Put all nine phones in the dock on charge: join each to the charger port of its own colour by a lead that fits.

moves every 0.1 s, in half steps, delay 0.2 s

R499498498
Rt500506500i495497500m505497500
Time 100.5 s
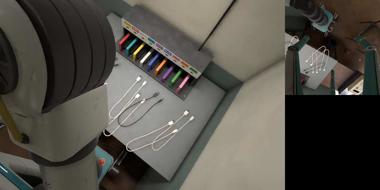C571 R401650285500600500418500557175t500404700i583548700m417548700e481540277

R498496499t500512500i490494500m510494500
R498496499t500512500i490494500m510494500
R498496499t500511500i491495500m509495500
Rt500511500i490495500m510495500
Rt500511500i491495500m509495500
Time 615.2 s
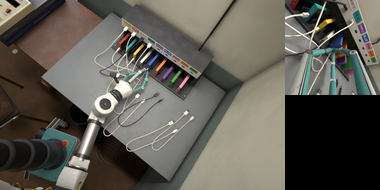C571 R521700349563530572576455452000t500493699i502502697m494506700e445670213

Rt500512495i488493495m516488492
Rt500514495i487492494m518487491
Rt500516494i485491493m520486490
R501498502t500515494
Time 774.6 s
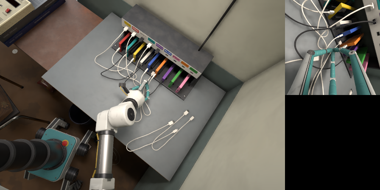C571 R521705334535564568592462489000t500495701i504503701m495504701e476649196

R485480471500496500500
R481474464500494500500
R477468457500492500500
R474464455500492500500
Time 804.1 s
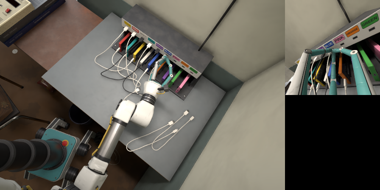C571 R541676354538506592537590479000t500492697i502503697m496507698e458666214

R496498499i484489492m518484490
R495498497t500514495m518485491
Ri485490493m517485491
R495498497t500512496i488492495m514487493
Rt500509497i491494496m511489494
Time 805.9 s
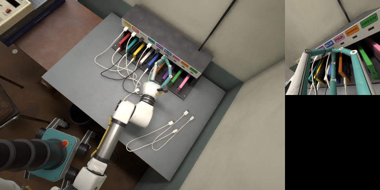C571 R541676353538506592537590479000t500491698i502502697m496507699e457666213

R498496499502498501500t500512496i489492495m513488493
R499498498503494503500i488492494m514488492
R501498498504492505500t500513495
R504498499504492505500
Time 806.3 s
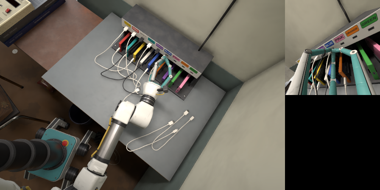C571 R541676353537505593537591480000t500491698i503502697m496506698e459665212

Rm514488493
R501498502
R499498502
hold
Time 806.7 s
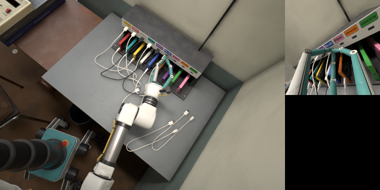C571 R541676353534505594535592483000t500491698i503502697m496506698e465661209

R499496502t500514495i486492494m515487492
Rt500516494i484490492m518486490
Rt500518493i482489491m520484489
Rt500519492i480488490m522483488
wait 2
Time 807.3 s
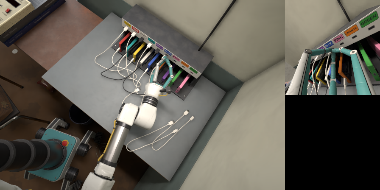C571 R541676353534504594535592483000t500491698i502502697m497506698e466661209

R498496501
R498498499500502500500
hold
Rt500515494i484490492m517485490
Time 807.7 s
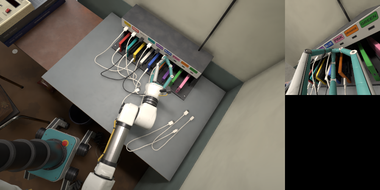C571 R541676353534505594535592483000t500492698i502502697m497506698e465661209

R498496501t500512496i488493495m514488493
hold
R501496502
R499498504t500515495i485492493m517486491
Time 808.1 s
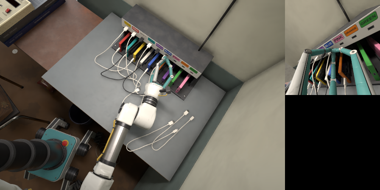C571 R541676353534505594535592483000t500491698i503501697m496507698e465662210

Rt500517493i482491491m519484489
Rt500519493i480489490m521483488
hold
hold
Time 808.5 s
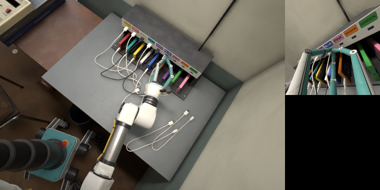C571 R542676353535504594535592483000t500492698i503500697m497507698e465662210

hold
R496498501
R493498498
R490498495499502498500
R486496489497502497500
R477496480492500488500t500512496i487494495m514487493
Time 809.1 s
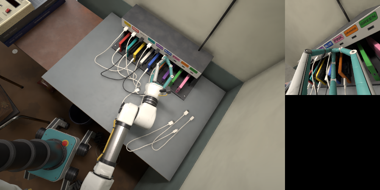C571 R541676353535504594535592483000t500492698i503500697m497507698e464662210

R471492471487498479500
R466492464486496475500
R468490462486492475500
R464490454483488472500
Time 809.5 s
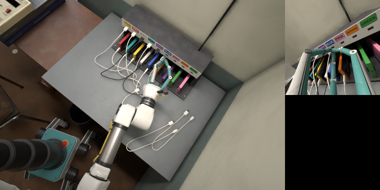C571 R539676351535506593540589479000t500491698i503500697m497507699e461663208

R458492450480486468500
R449496446479484464500
R445496447479484463500
R442500450477482463500
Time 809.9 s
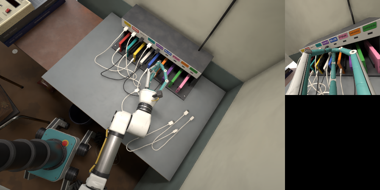C571 R532675343531511595556578473000t500491698i503500697m497507699e461657196

R441504455477482463500e519448436
R438508460476482461500e514452442
R435512463476482461500e508458450
R432514468476482461500e502464456
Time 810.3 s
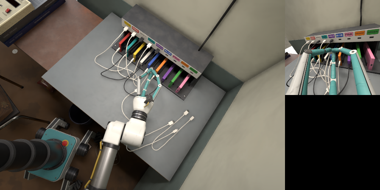C571 R523676336525518595573561470000t500491698i503500697m497507699e462650185

R431518472477482463500e499470461
R433520476479482463500e497474468
R431522479479482463500e494478473
R430524483477482463500e491484478
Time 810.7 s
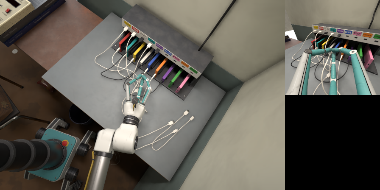C571 R512679331520526594586541470000t500491698i503500697m497507699e460646179

R429526485477482463500e491488482
R431530491476484461500e490494488
R429532494476484461500e491498492
R430534498476482461500e491504498
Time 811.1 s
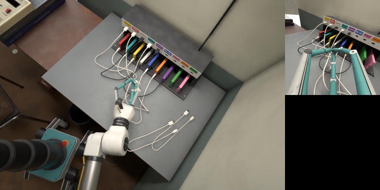C571 R501684328517534592595518475000t500491698i503500697m497507699e458645176

R431534499477482463500e490508503
R432536503477482463500e492510507
R431536508477482463500e493514512
R433540512476482461500e495518518
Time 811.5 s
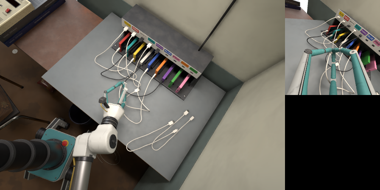C571 R490690327517543589598495483000t500491698i503500697m497507699e455646176

R436540515477482463500e499520523
R446540514479484471500e507516525
R456540513482486482500e517510522
R466536512486488489500e523506520
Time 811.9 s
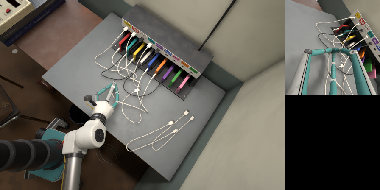C571 R480698329519551584596473495000t500491698i503500697m497507699e453650180

R474532510490490495500e524502518
R483526507493494496500e518502511
R488522503
R494516502
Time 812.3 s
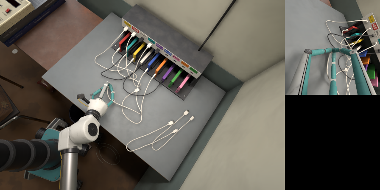C571 R475704330517556581594467503000t500491698i503500697m497507699e456651183

R496512501
R498508501
R498506501t500510497i490495496m511490495
Rt500503499i496498499m504497498
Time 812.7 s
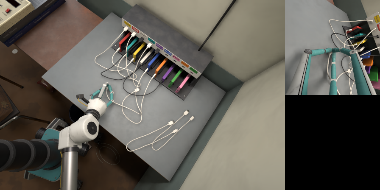C571 R474707330517557580594467504000t500491698i503500697m497507699e456652183

Rt500499500i501500500m499500500
Rt500498500i501500500m499500500
Rt500498500i501500500m498500500
Rt500498500i501501500m498500500
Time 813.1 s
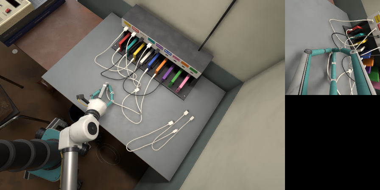C571 R474707330517557581594466504003t500490699i505502698m496508699e455652183

Rm498500500
Rt500501500m498500500
Rm499500500
hold
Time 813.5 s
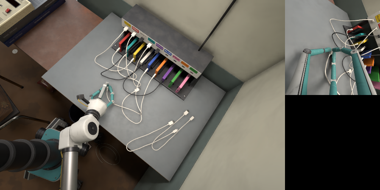C571 R474708330517557580594467504007t500488699i506502698m494509699e455652183

hold
hold
R498500501
hold
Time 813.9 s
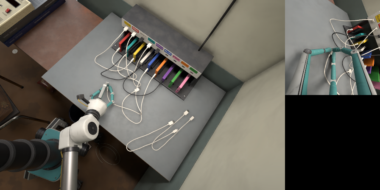C571 R474708330517557580594467504006t500489699i506503698m493509699e455652183

hold
hold
hold
hold
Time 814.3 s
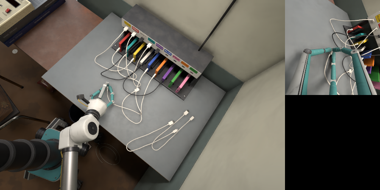C571 R474708330517557580594467504006t500489699i506503698m493509699e455652183

R499500502
Ri500499499
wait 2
R500498500499496498500
R501498498500492494500
R502498493499488490500
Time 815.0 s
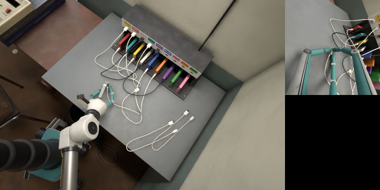C571 R474708331517557580594467504006t500489699i506502697m493509699e455652184

R502498491499484488500
R502500491498482486500
R500502494499484488500
R501504496
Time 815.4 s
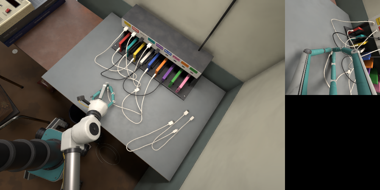C571 R475708330514557581592462510006t500489699i506502697m493509699e460649182

R499504498501494496500
hold
Ri498500500
hold
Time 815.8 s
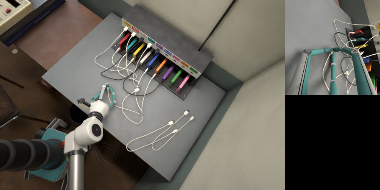C571 R475708329512556582589458516007t500489699i508503697m493509699e462647182

hold
Ri497499500
Ri496499500
hold
Ri496498499
hold
Ri495498498
R498500501t500499500i496499498m499501500
Rt500497500i501502499m495501500
Rt500496500i503504500m495500500
Rt500497501i504505501m495499500
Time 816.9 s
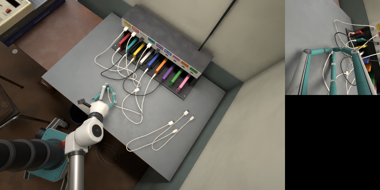C571 R475708329512556582589458516008t500489699i507503698m492509699e462647182

Rt500497501i504504501
R498498501500498500500i503502501
R500498500502494499500t500496501i502500501
R503500497504486499500
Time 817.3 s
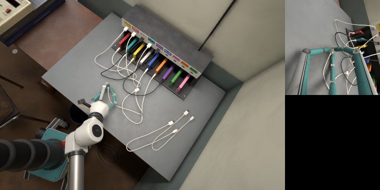C571 R475708329512556582589458516016t500486699i512508698m487509699e462647182

R505500496504482499500
Rt500497501
R501502498t500497501
R499502498499496498500
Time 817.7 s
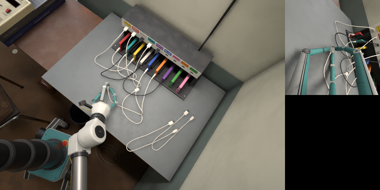C571 R475708329506554584588457521018t500485699i514508699m487508699e468644181

Rt500501500i498499500m501499500
Rt500503499i496497499m504497499
R500502500500500500500t500508498i491495497m509494497
Rt500511497i487493495m513492495
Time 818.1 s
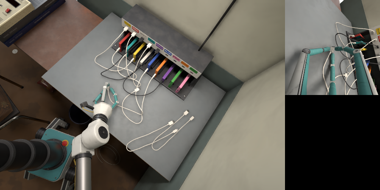C571 R475708329504554584587457523017t500485699i513507699m487508699e469643181

R498500501t500508498i491495497m508495497
Rt500503499i496498499m503497499
Rt500501500i498499500m501498500
Rt500499500i499500500m500498500
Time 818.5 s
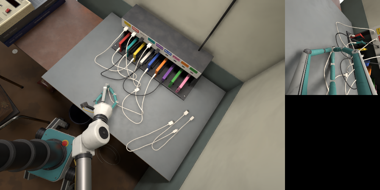C571 R475709328504554584587457523006t500490698i508504698m492506698e468643181

hold
Ri500501500m499498500
Rm498499500
Rt500499500i501502500
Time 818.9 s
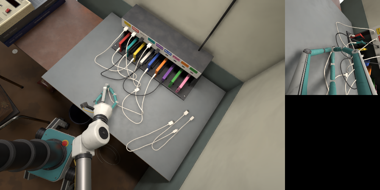C571 R475709328504554584587457523009t500488698i509505698m491506698e468643181

Rt500500501i499500500m500499500
Rt500501500i498499499m502499499
Rt500504499i494496498m505497498
R499498502t500503499i496498499m504498499
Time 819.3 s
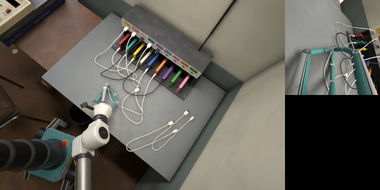C571 R475709328504554584587457523010t500489699i510506698m490506698e468643181

R499498504500494500500t500501500i499500500m501499500
R501496504500486500500t500499500i501501500m498501500
R504498507500480500500t500498500i502501500m498501500
R506498507499476502500t500500501i501500500m500500501
